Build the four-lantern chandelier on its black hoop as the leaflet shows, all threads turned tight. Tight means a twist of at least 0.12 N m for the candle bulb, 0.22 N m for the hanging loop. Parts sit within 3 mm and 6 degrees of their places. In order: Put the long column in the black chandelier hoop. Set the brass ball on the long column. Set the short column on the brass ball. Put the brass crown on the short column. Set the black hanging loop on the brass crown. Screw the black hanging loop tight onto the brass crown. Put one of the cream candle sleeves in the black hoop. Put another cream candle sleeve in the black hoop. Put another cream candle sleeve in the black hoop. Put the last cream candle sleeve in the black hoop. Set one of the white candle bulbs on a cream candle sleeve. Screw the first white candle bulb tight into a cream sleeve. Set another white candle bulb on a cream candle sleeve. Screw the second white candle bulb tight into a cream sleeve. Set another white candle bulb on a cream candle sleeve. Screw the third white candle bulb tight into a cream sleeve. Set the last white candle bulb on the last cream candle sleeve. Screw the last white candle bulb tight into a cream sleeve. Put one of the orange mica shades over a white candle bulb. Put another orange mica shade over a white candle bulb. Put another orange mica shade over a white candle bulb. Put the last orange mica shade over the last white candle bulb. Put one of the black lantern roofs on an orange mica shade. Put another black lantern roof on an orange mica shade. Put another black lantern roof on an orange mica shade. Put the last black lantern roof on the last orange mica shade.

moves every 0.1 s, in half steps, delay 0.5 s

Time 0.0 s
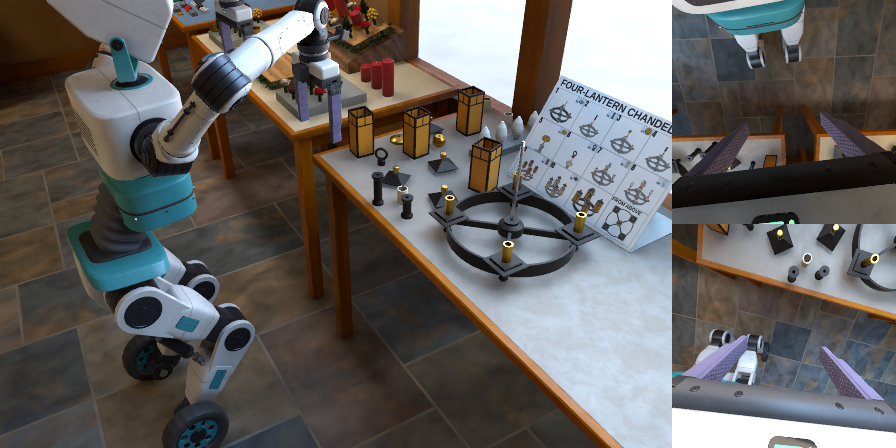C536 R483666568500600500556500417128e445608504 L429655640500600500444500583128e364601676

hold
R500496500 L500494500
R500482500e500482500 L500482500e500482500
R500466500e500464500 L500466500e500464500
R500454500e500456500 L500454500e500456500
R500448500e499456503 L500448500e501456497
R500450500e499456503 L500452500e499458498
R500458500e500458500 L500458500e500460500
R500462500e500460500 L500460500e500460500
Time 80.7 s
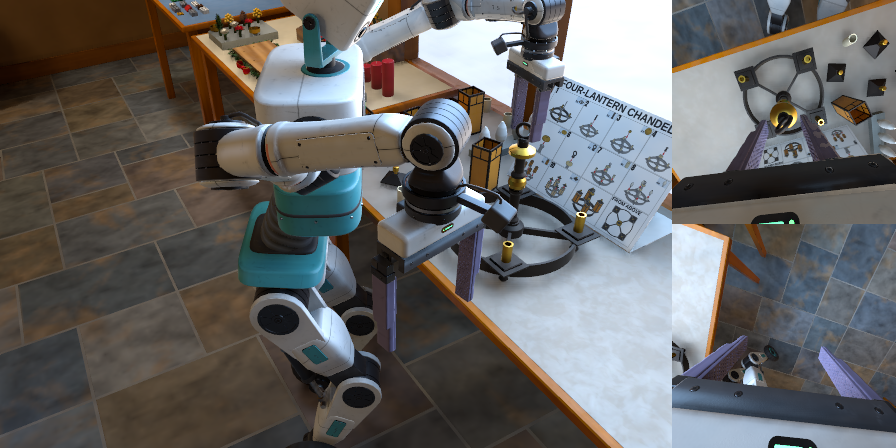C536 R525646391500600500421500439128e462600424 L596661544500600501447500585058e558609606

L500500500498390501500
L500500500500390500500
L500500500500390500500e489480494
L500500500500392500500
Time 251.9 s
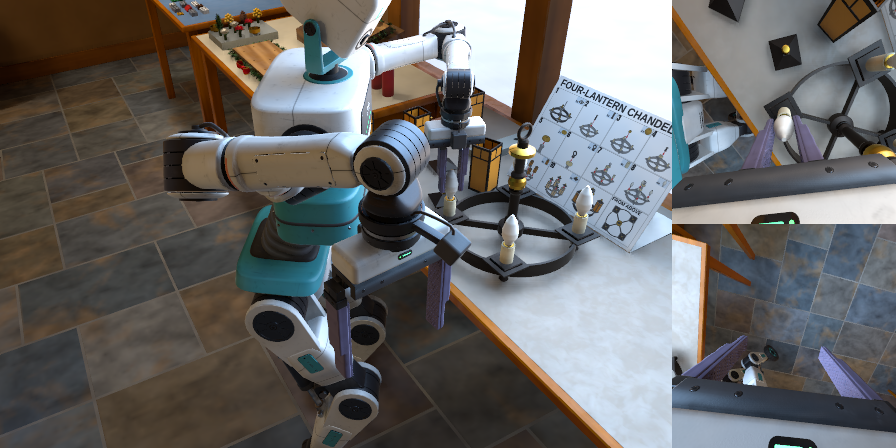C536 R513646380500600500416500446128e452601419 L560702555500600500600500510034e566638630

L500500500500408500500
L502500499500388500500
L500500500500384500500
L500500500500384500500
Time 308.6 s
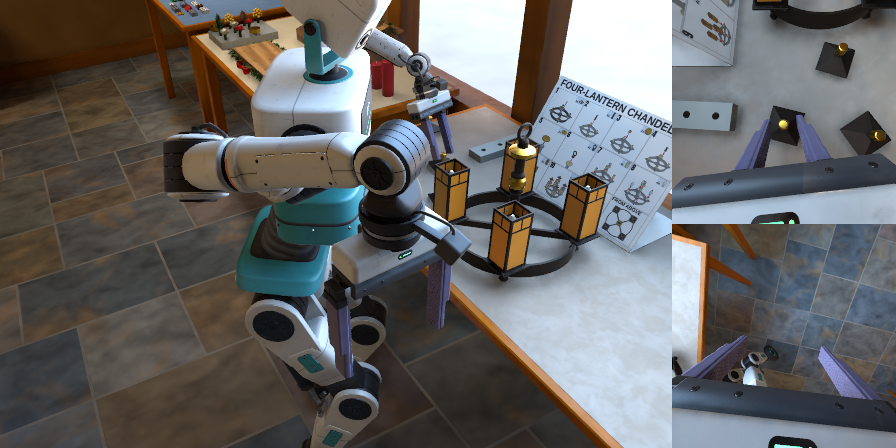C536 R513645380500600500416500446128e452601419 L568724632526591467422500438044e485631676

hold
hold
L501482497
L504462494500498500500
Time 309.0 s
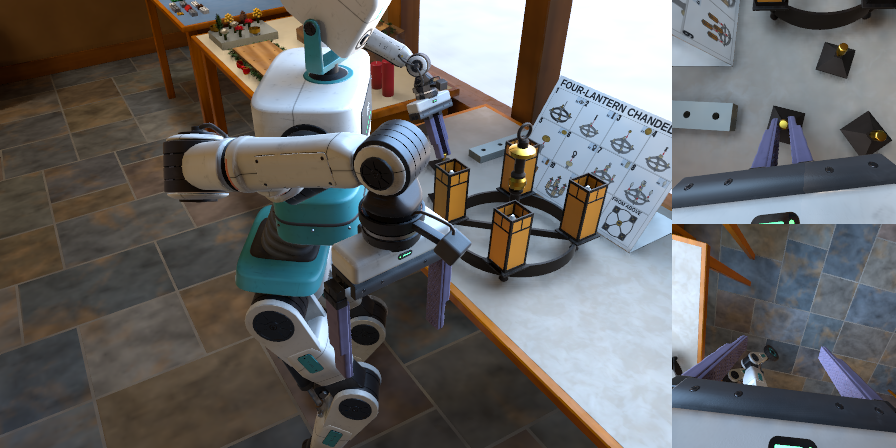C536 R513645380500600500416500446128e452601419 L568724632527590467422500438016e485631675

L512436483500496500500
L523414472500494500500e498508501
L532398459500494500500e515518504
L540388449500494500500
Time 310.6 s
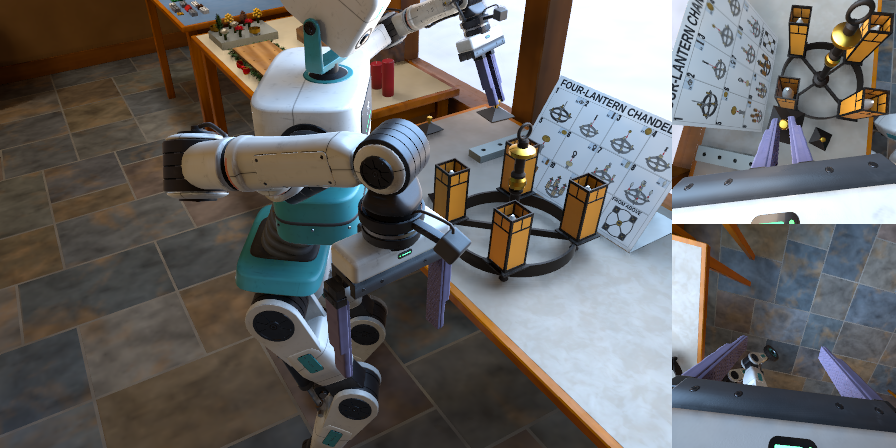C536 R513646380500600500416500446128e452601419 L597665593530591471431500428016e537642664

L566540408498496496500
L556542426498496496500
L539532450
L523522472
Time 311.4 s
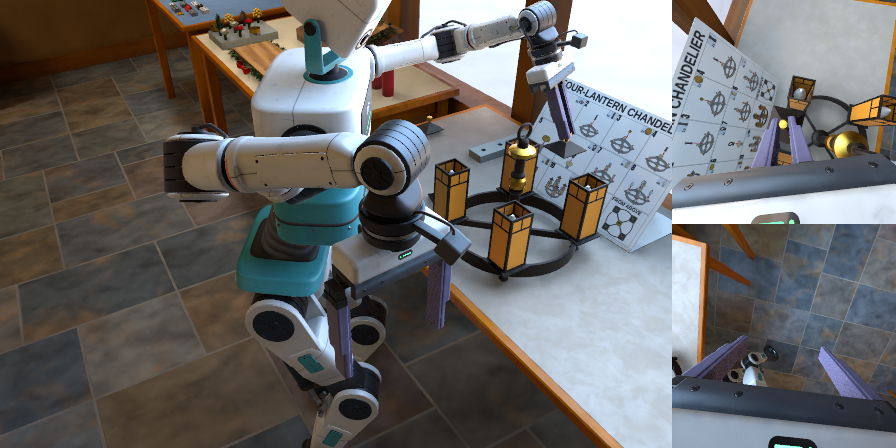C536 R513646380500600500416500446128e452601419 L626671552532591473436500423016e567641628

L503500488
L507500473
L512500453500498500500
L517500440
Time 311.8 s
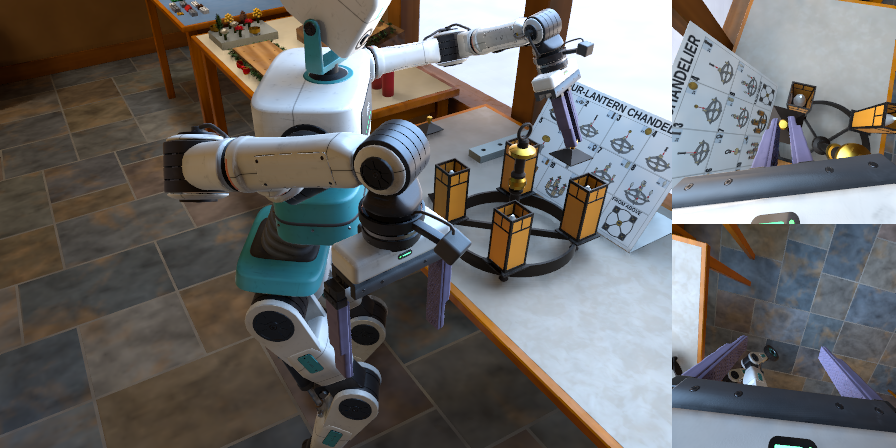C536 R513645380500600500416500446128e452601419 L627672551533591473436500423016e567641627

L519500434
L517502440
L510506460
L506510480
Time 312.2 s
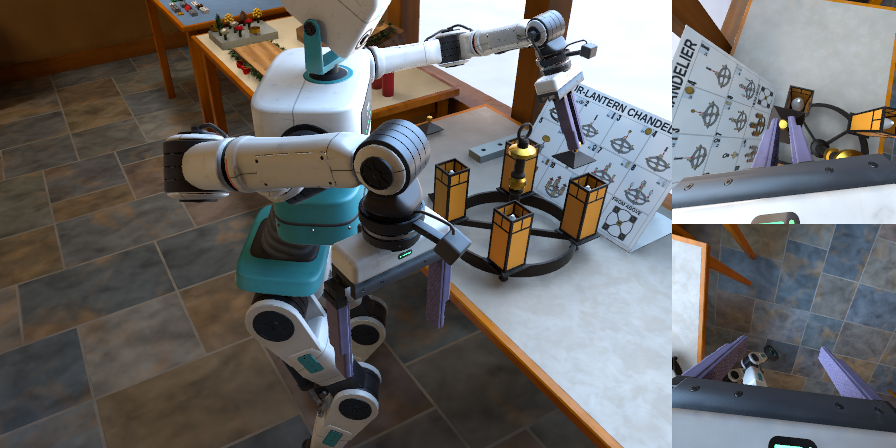C536 R513645380500600500416500446128e452601419 L628673545532591473436500423016e569641622

L503510492
L501510497
L500510500
L498512501
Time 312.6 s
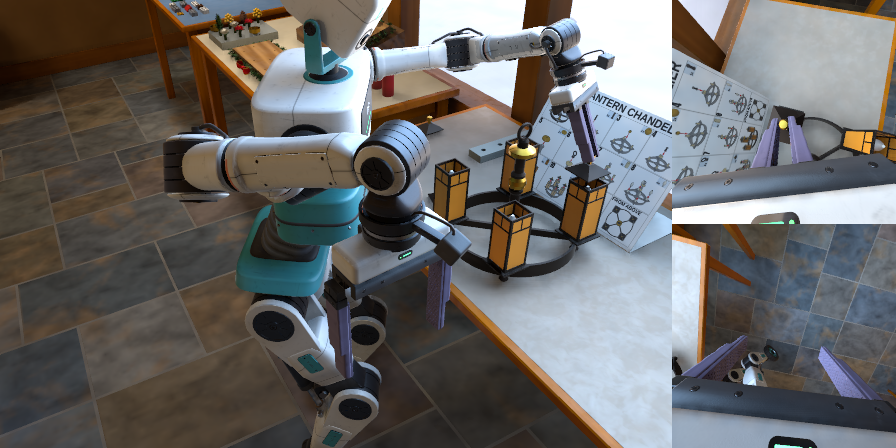C536 R513646380500600500416500446128e452601419 L632673533532591473436500423016e571639610

L498512501
L500510500
hold
hold
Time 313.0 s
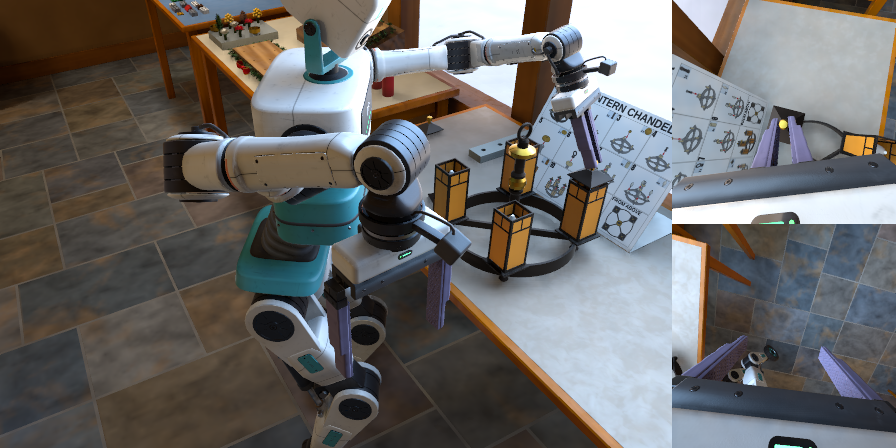C536 R513646380500600500416500446128e452601419 L632676532533591473436500423016e571640610

hold
L500500500500500500522
hold
hold
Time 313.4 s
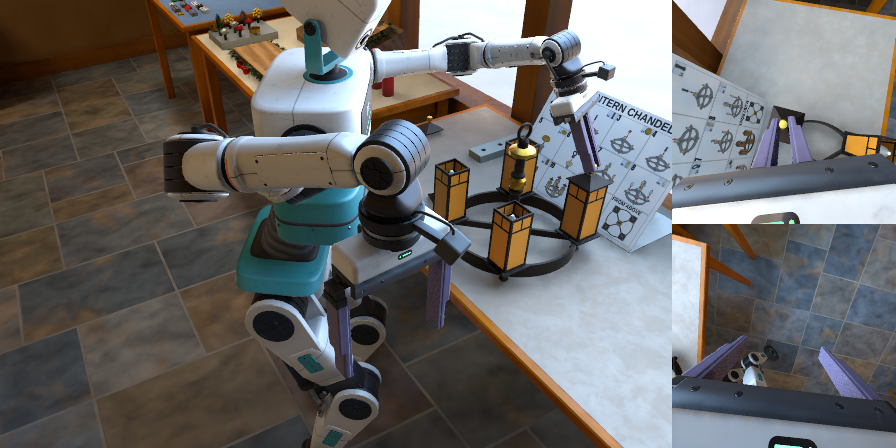C536 R513645380500600500416500446128e452601419 L632678532533591473436500423016e571641610

hold
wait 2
L497492503
L493476508501500502500
L485464524503500503500
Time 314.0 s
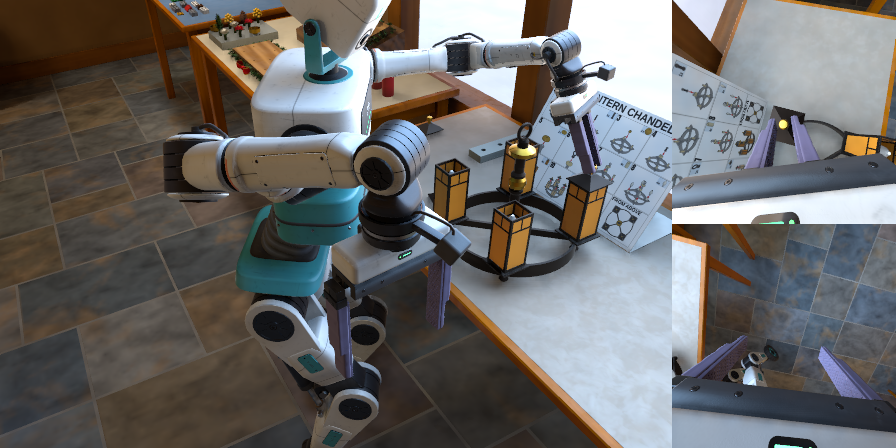C536 R513645380500600500416500446128e452601419 L632678532533591473436500423038e571641610

L477462550504500505500
L468468578505500506500
L460482606506500508500
L456494621506500508500
L454504626507500510500
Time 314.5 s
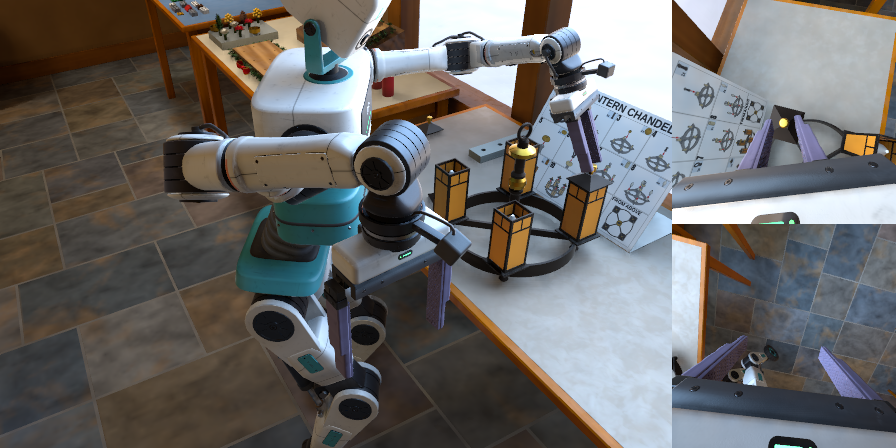C536 R513646380500600500416500446128e452601419 L631674534532591473436500423038e571639611

L452514627507500510500
L451520625507500510500
L451524625507500510506
L452528623506500508500
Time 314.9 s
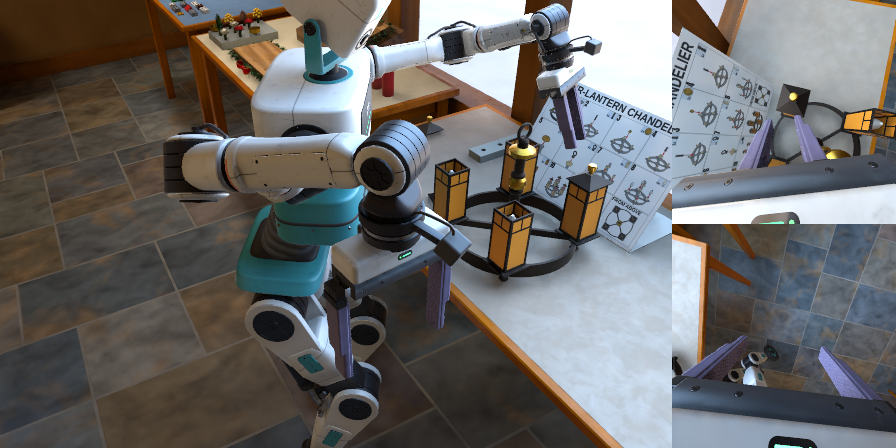C536 R513646380500600500416500446128e452601419 L623669553528593477437500423038e566638628

L452532623508500507500
L450536622509500509500
L449540620506500508500
L449544615506500508500
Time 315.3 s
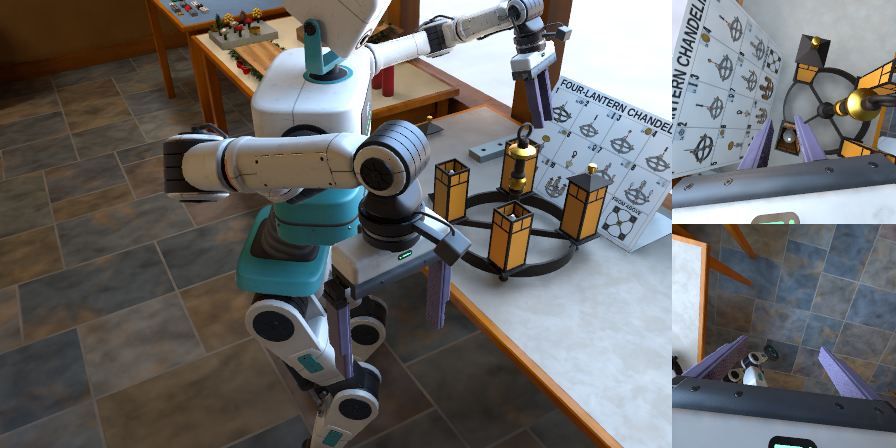C536 R513645380500600500416500446128e452601419 L613672580523596481437500423038e555641648

L449546615506498508500
L450548613506498508500
L449552611506500508500
L448554612506500508500
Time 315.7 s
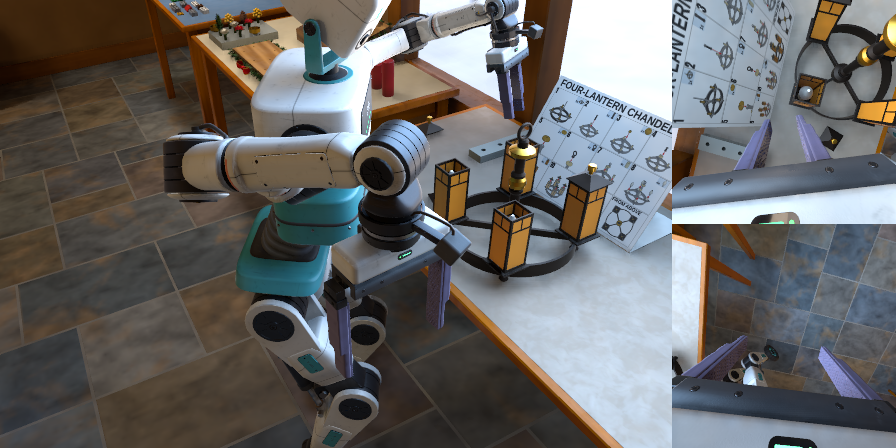C536 R513646380500600500416500446128e452601419 L602679606518597486437500423044e537644664

L448554612506500508500
L449554611507500506500
L449554611507500506500
L449552611505498506500e447486504
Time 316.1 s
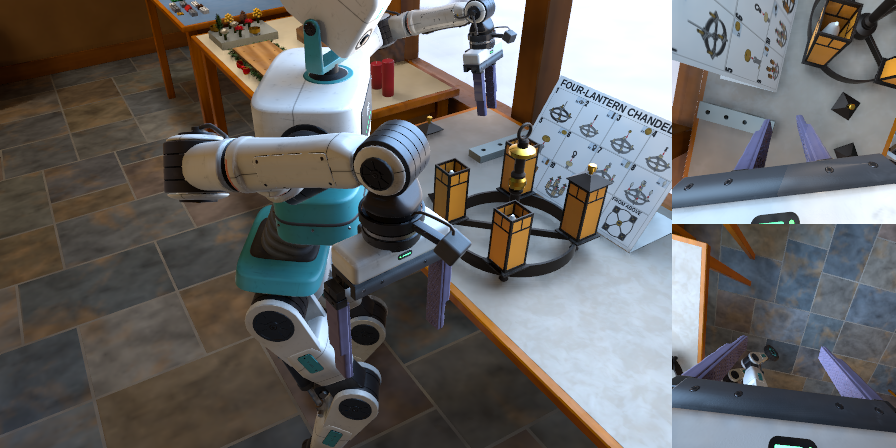C536 R513645380500600500416500446128e452601419 L591689632513599490437500422044e517642673

L449552611506498508500
L452550612508500507500
L454546602507500506500
L464536585504498505500
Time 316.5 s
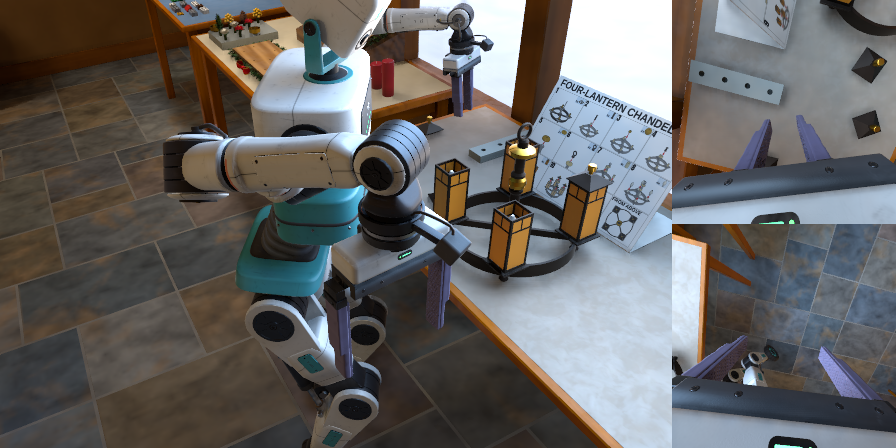C536 R513645380500600500416500446128e452601419 L580701656508600494437500422044e500637676

L475524560503500503500
L485514535503500503500
L495506518
L498502505
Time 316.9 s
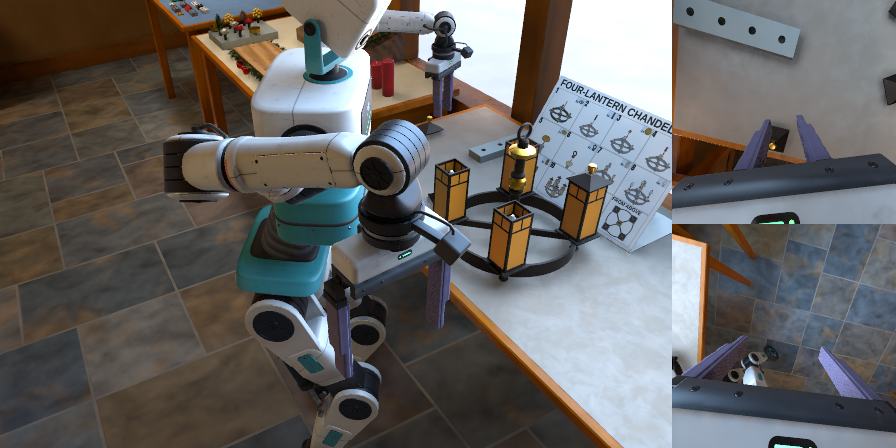C536 R513645380500600500416500446128e452601419 L569713680502600498437499422044e493635676

hold
hold
hold
L500512500
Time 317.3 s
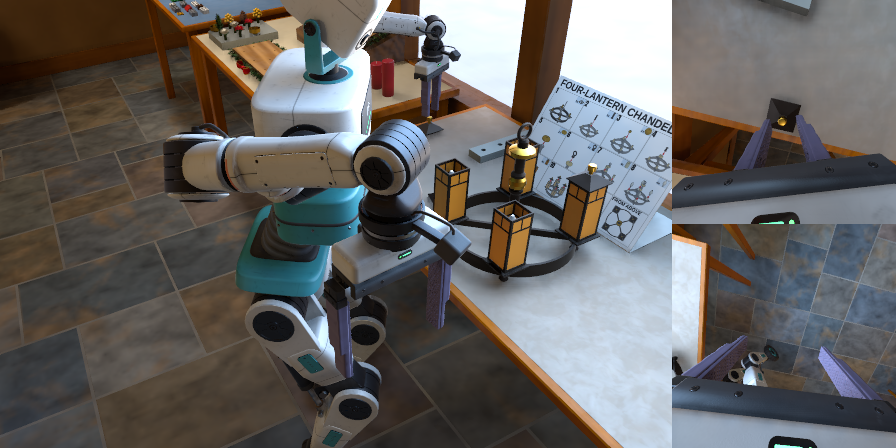C536 R513645380500600500416500446128e452601419 L564717692500600499438499422044e493634676

L500526500
L500530500
L502526499502500499460
L502516499502500499460
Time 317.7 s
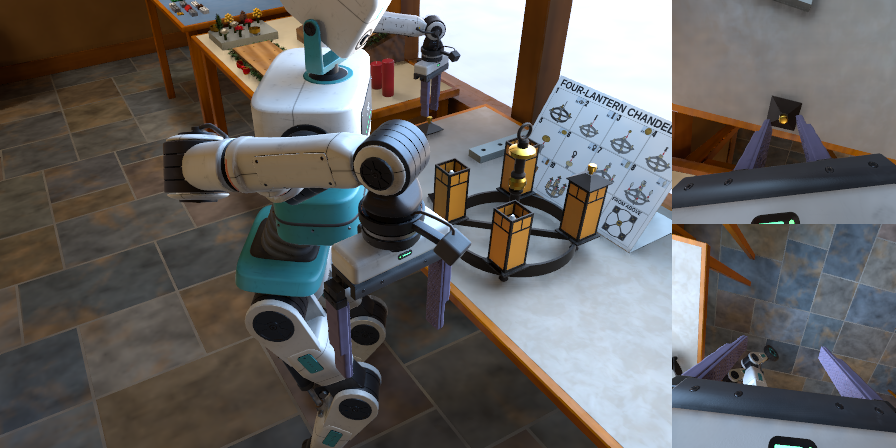C536 R513646380500600500416500446128e452601419 L564717692500600500438500422044e493634676

L500506500500500500460
hold
hold
L500500500500500500477
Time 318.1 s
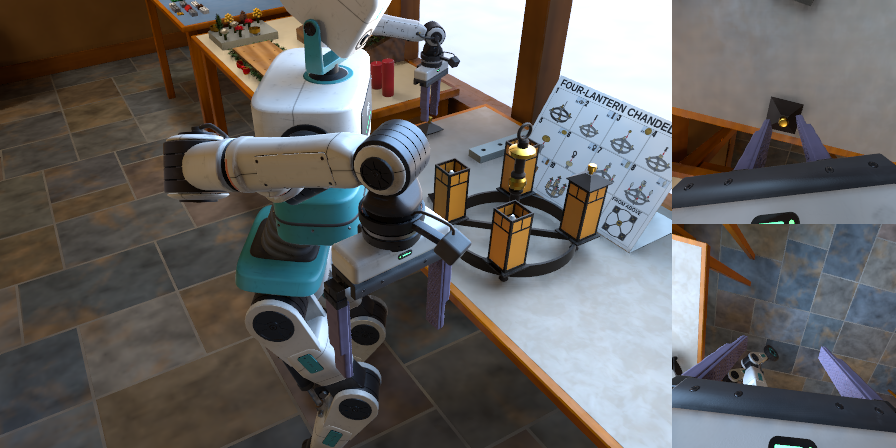C536 R513645380500600500416500446128e452601419 L564723692500600500438500422044e494635676

hold
hold
hold
hold
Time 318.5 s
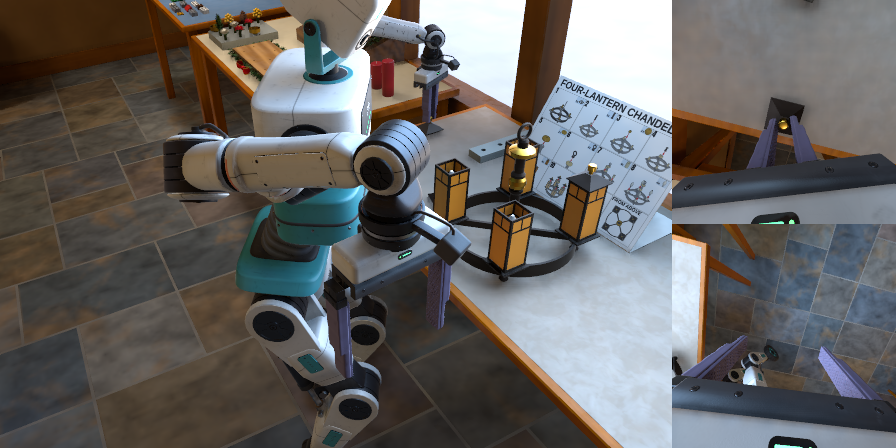C536 R513645380500600500416500446128e452601419 L564724692500600500438500422017e494635676

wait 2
L501480497
L499458494
L497436479
L496422458
L495420430e475496498
L493428407
L497438392498502501500
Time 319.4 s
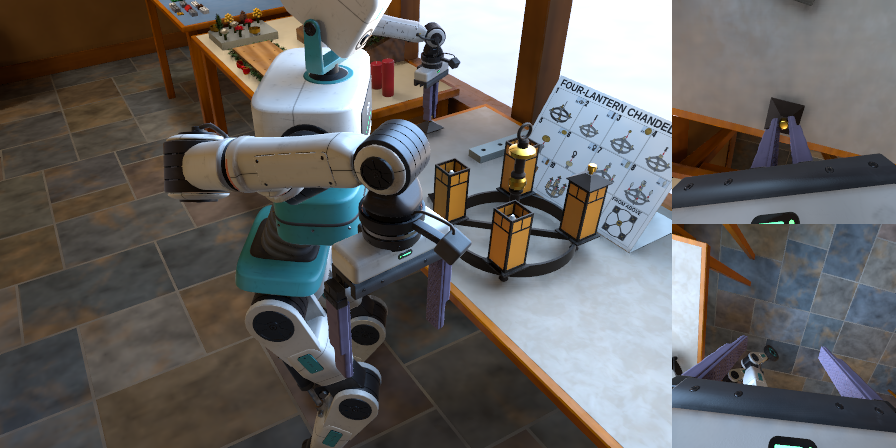C536 R513645380500600500416500446128e452601419 L564720692500600500438500422016e493634676

L501446385
L506452383
L512456382
L522456384
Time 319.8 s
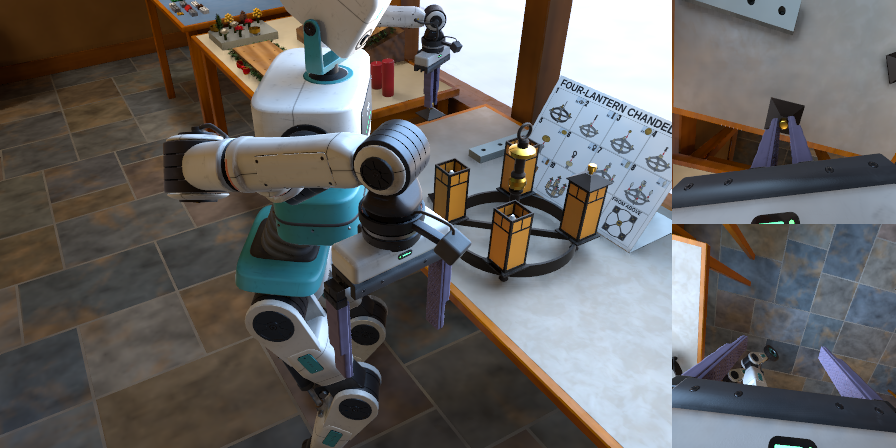C536 R513645380500600500416500446128e452601419 L563703677500600501438501422016e488633676

L531456385
L541458387
L550460392e634536470
L561462398e633520455
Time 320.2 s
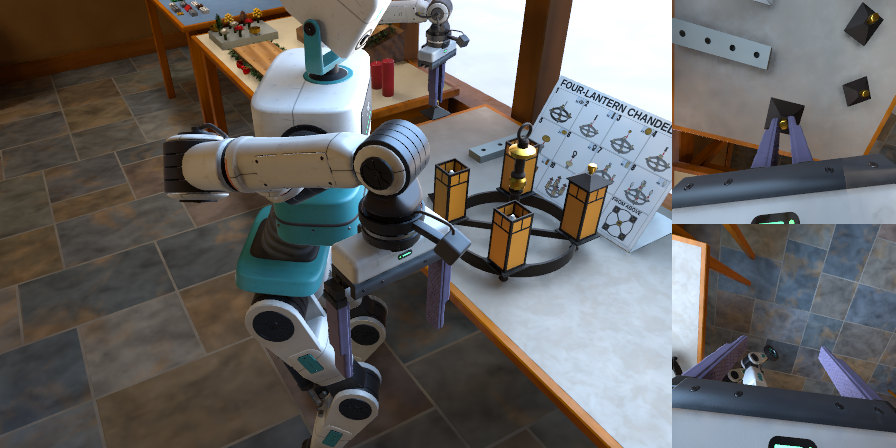C536 R513645380500600500416500446128e453601419 L564692653500600501437501422016e494634676

L570464402499502498500e624496444
Re502500499 L577466408e606470439
L582470414e589452435
L581478428e568444441
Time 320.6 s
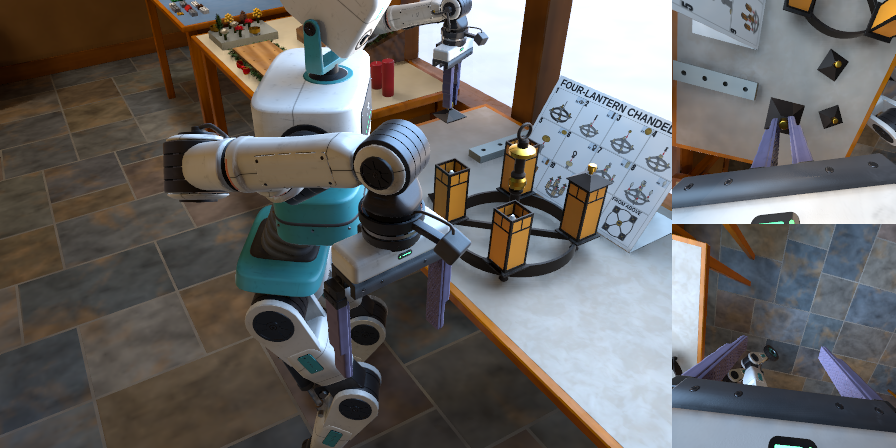C536 R513645380500600500416500446128e452601419 L573682628500600500437500422016e519642673

L572486441499502498500e550446446
L552492461e529458463
L534498478e514470478
L516500491
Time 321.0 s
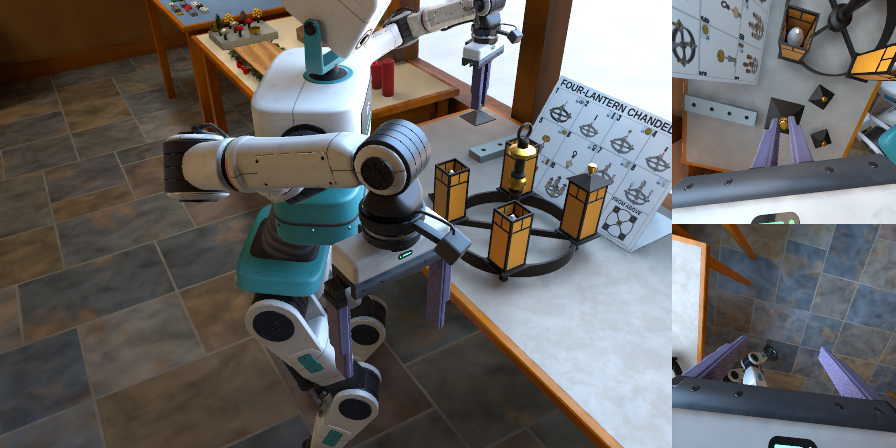C536 R513646380500600500416500446128e453601419 L589675608499600501437500423016e544637659

hold
hold
hold
L503500488
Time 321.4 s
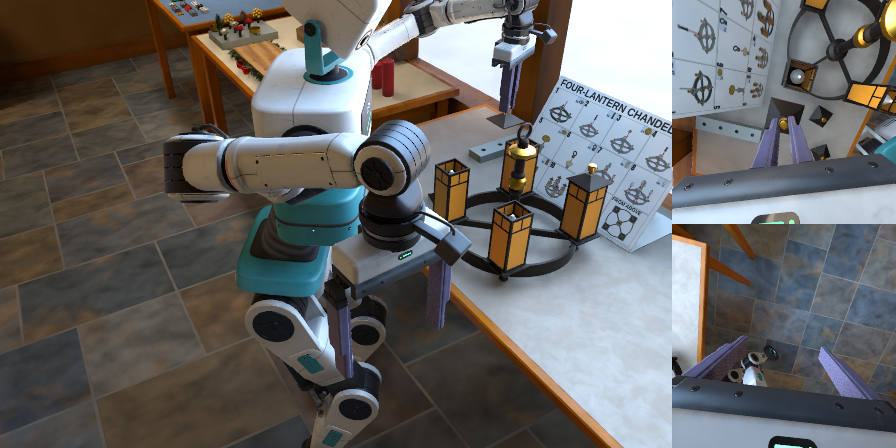C536 R513646380500600500416500446128e453601419 L601673599500600501436500423016e552628650

L507500473
L512500455
L517500440
L519502434
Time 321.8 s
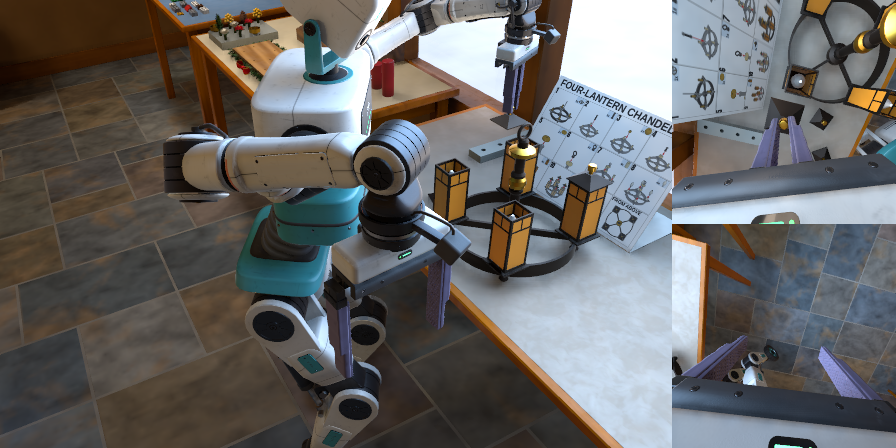C536 R513645380500600500416500446128e452601419 L602673598500600500436500423016e552627650

L517504440
L510508460
L506510480
L503510492
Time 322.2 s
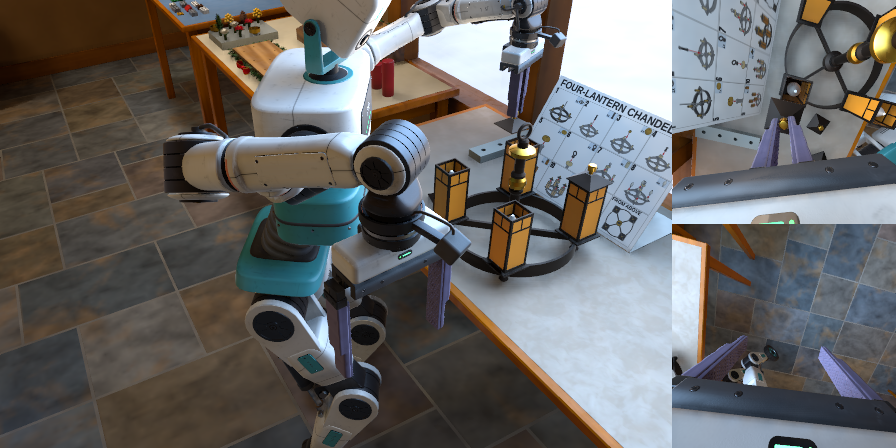C536 R513645380500600500416500446128e452601419 L604673589500600500436500423016e557626643

L501508497
L500510500
L498512501
L498512501498498501500
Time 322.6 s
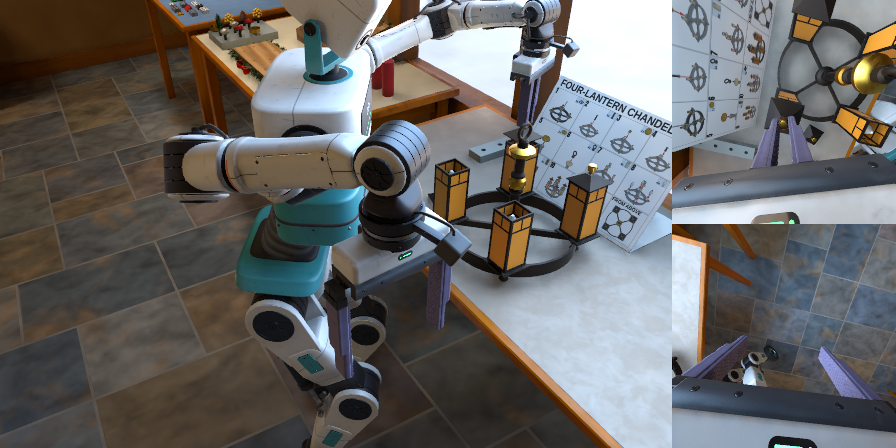C536 R513646380500600500416500446128e452601419 L607674580500600501436500423016e561626636

L500510500
L500504500500500500500
hold
hold
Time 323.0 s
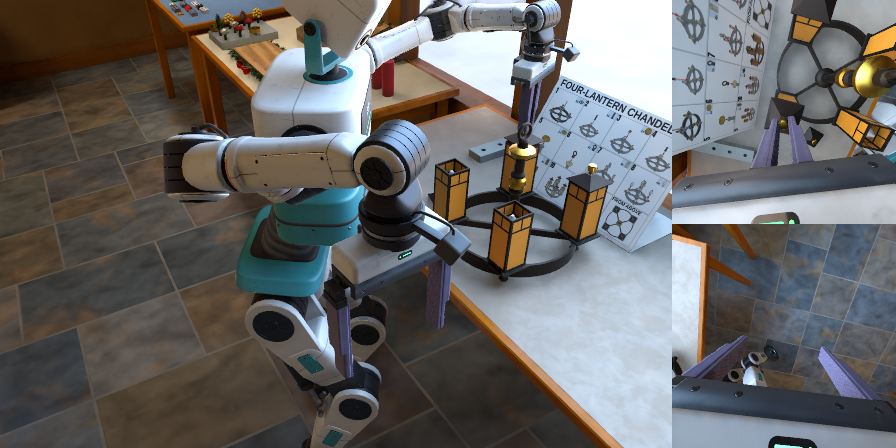C536 R513645380500600500416500446128e452601419 L607677580500600500436500423016e561627636

L500502500500500500522
hold
hold
hold
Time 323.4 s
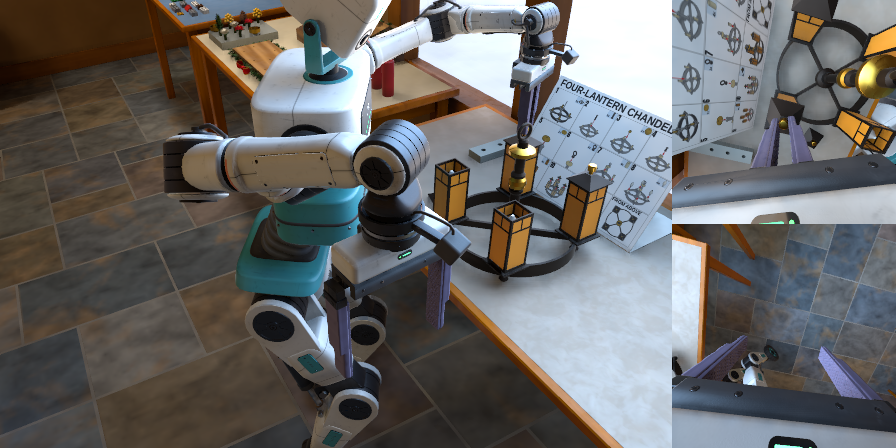C536 R513646380500600500416500446128e452601419 L607678580500600500437500423016e561628637

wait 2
L500496500
L500484500500504500500
L496472502499512498500
L479470507497532497500
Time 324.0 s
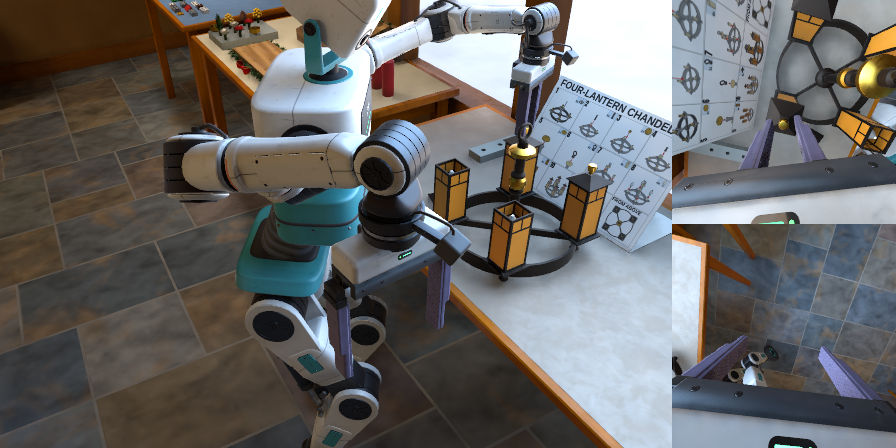C536 R513646380500600500416500446128e452601419 L607678580500600500437500423038e561628637

L458478515497552497506
L438494524497564497500
L420514527495568498500
L409540528493568499500e446528571
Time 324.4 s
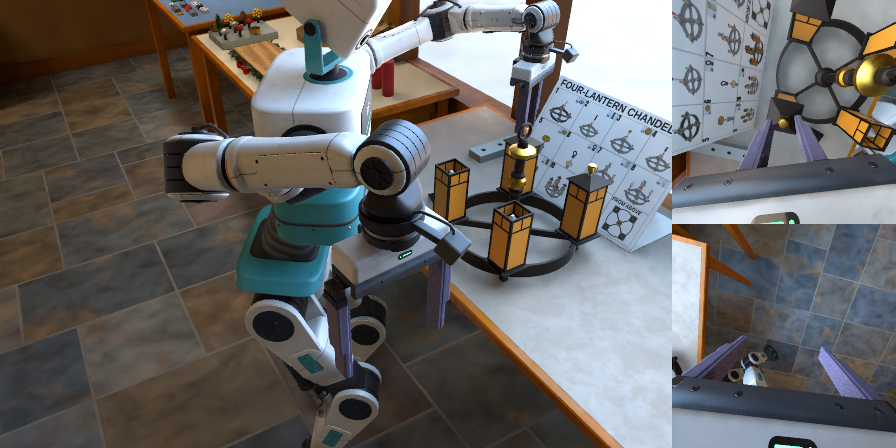C536 R513646380500600500416500446128e453601419 L606675580500600500433500425038e561627637

L406562525491566500500e439534569
L412584520492560501500e439540563
L421598514490554502500
L431606507488550503500
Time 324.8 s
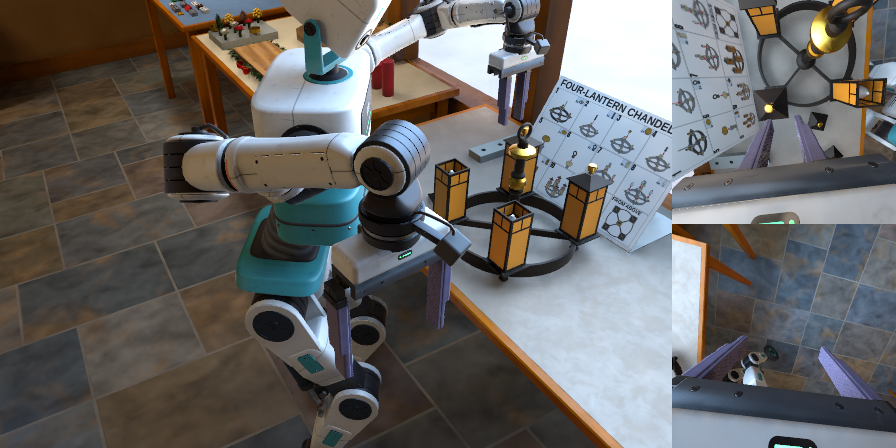C536 R513646380500600500416500446128e453601419 L594674584502600496408501462042e554629648

L441608505489548505500
L453600504491544504500
L465586500491536504500
L478558499493524503500
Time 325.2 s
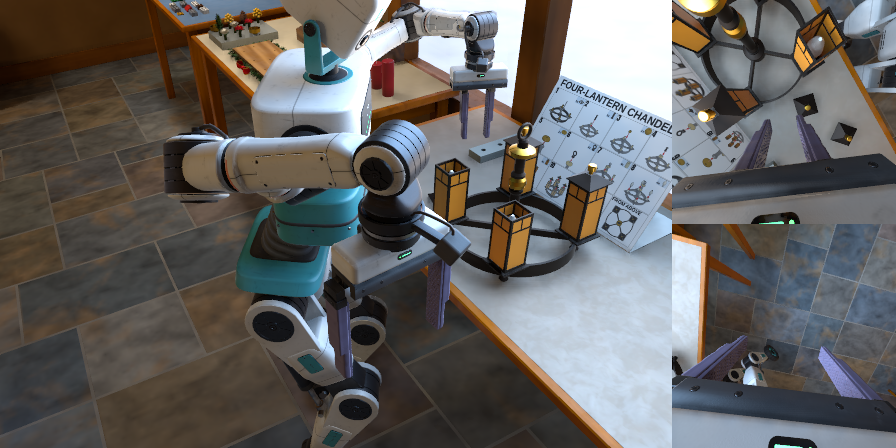C536 R513646380500600500416500446128e453601419 L575691589500599489400501507044e540637661

L487534501496514502500
L496516500
hold
L500500500500500500500
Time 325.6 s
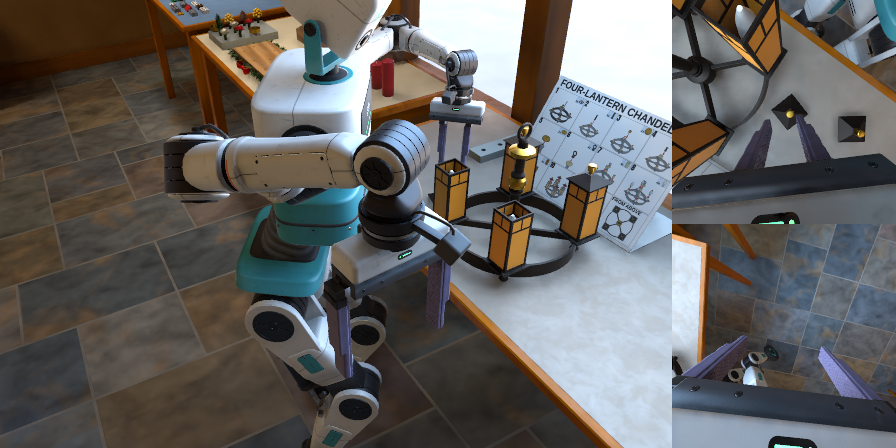C536 R513645380500600500416500446128e453601419 L564712589492598482408500539044e533645667

hold
L500502500
L499514498
L497526497
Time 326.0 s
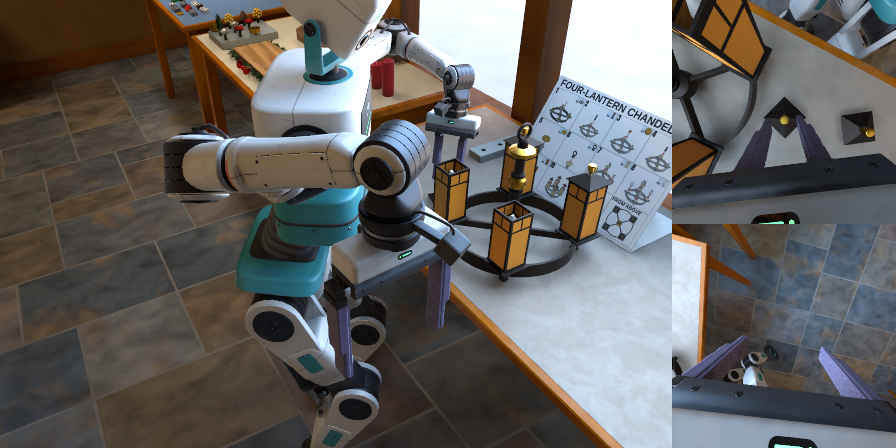C536 R513646380500600500416500446128e453601419 L563717589490598481411500545044e532646667

L496530495
L498528495500500500460
L499518498500500500460
L500506500500500500460
hold
L500500500500500500477
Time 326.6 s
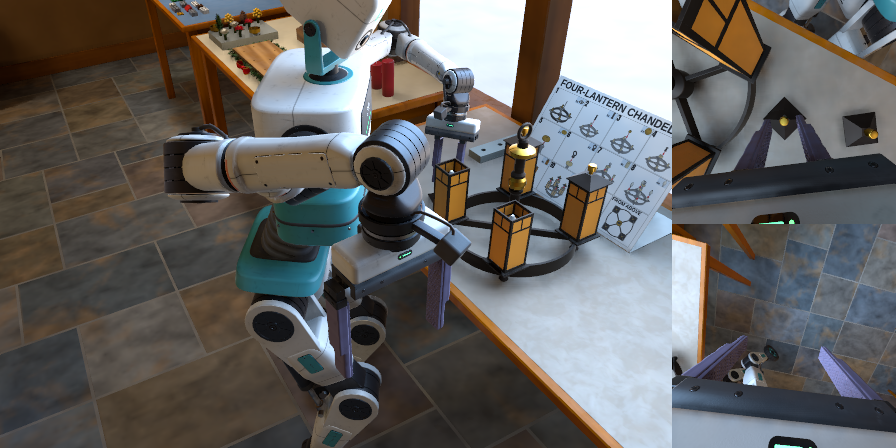C536 R513645380500600500416500446128e453601419 L562721589490598481411500545044e532648667

hold
hold
hold
L500480500
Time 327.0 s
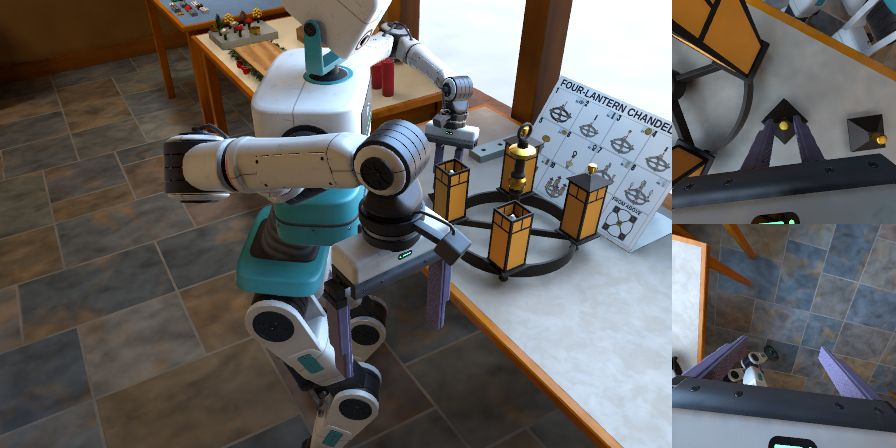C536 R513645380500600500416500446128e453601419 L562724588490598481411500545017e533649666

L500458500500498500500
L501430497500494500500e499474503
L505406496500488500500e501468502
L506390493500486500500e506468499
L504384489500484500500e512470492
L504382480500482500500e524464485
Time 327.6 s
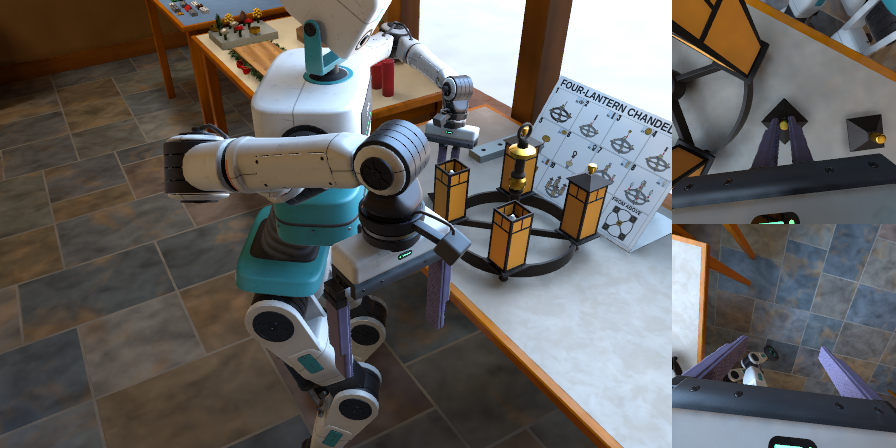C536 R513645380500600500416500446128e453601419 L562721588490598481411500545016e532648667

L505386472501482502500
L503406459501484502500
L503430453500484500500
L500456456500486500500
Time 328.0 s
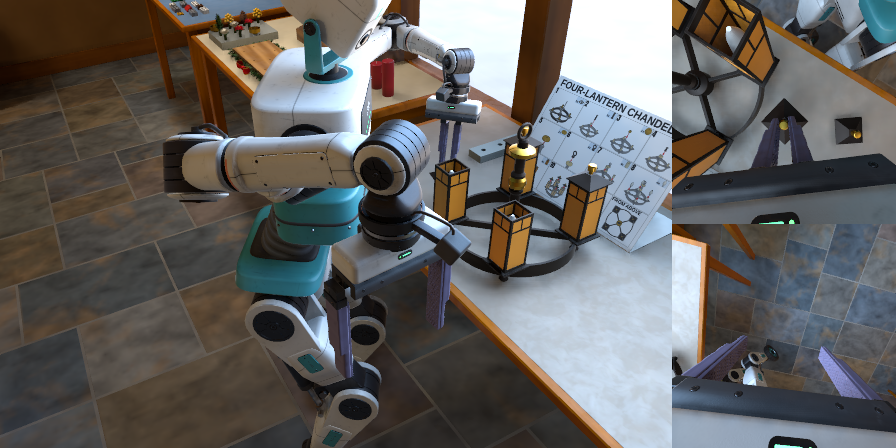C536 R513646380500600500416500446128e452601419 L563700587493598480407500536016e533641666

L500474465498490501500
L500490480
hold
L500500500
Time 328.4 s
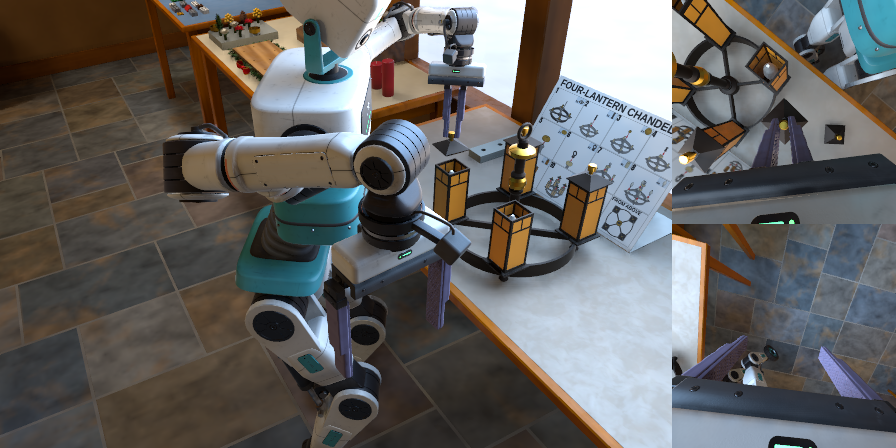C536 R513646380500600500416500446128e452601419 L563678580495598480403500524016e542633660

hold
L501500497
L499500487500498500500
L496500471
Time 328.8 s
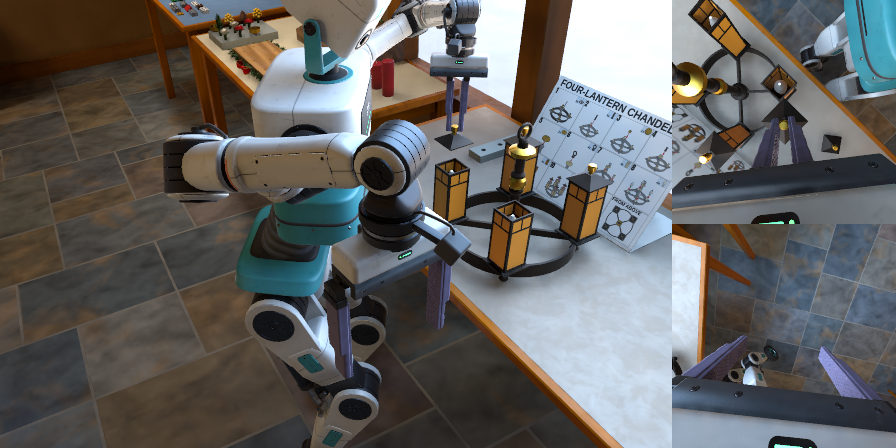C536 R513646380500600500416500446128e452601419 L563673574496598480402500518016e546631656

L491500451
L489500437e538480454
L489500432
L490502439
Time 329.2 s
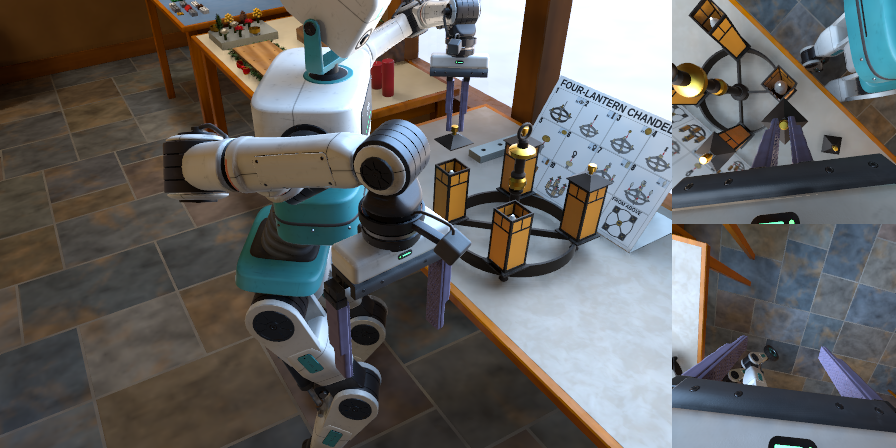C536 R513645380500600500416500446128e452601419 L563673574496598479402500518016e547631656

L492508458
L496512477
L499512492
L499510498
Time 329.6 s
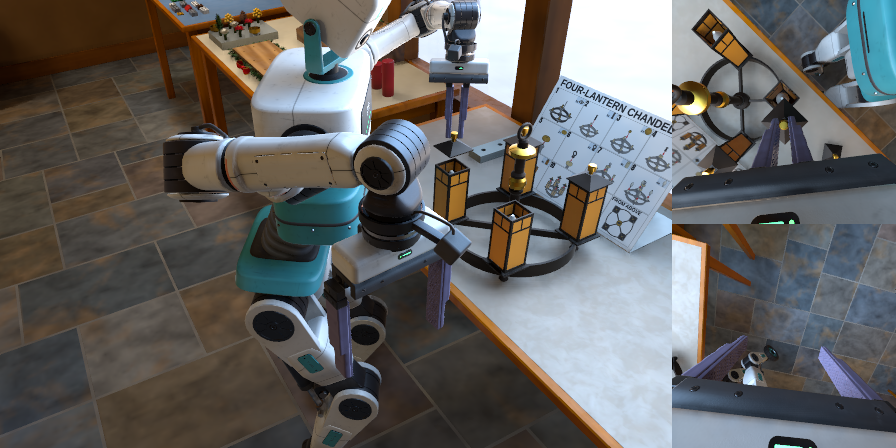C536 R513645380500600500416500446128e452601419 L561673562496598480401500517016e555627646

L500510500
L500510500
L500510500
L501510502
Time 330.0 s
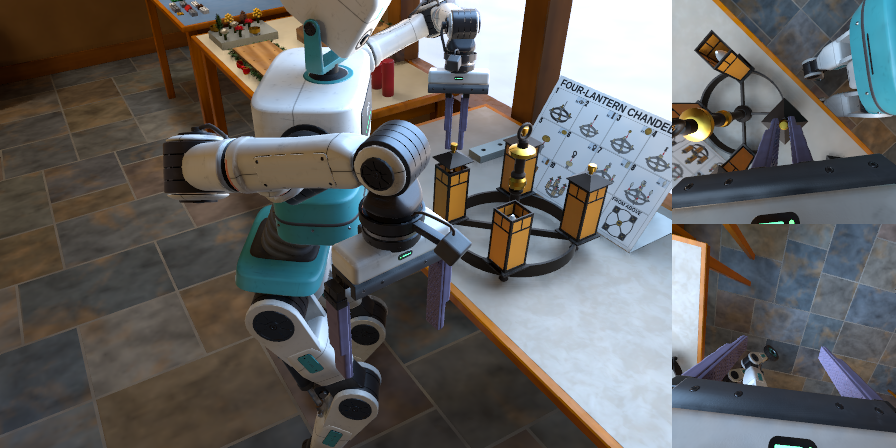C536 R513646380500600500416500446128e452601419 L560675554496598480401500517016e558627641

hold
hold
hold
L500500500500500500522
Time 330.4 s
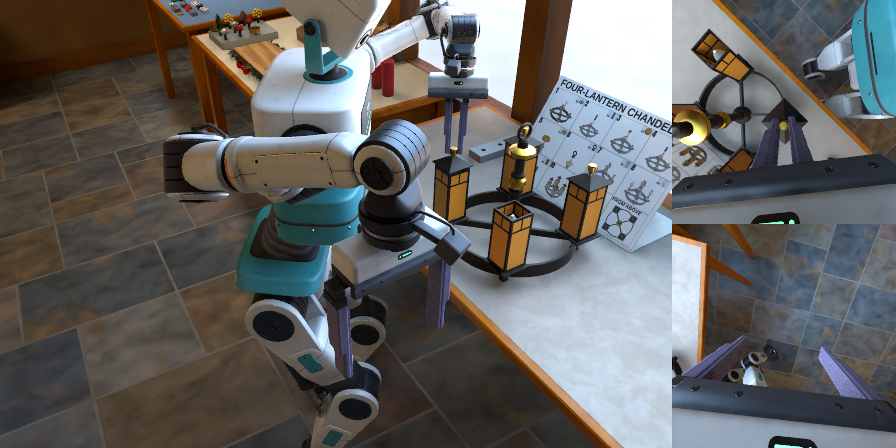C536 R513645380500600500416500446128e452601419 L560677554496598479401500517016e558628641

hold
hold
hold
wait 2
L500492500
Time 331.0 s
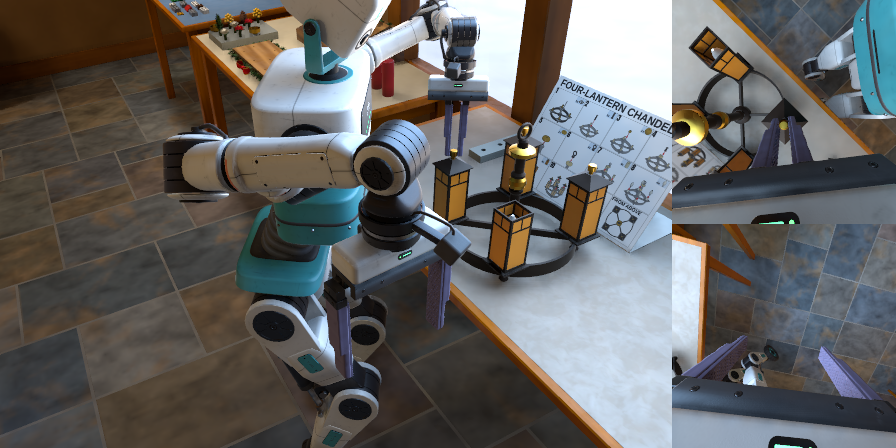C536 R513646380500600500416500446128e452601419 L560678554496598479401500517016e558628642

L500478504498500501500
L496470515492502501500
L493476532481504502500
L485494553476504504506
L477516574476504506500
